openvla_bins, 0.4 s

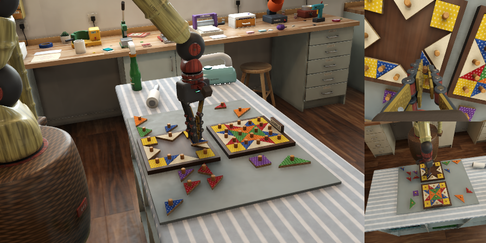R 43 39 1160, 7 91 41, 86 -27 44, 8. Base. Camera 597, -7 -91 -42

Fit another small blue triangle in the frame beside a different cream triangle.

130 140 134 128 126 128 0 128 128 128
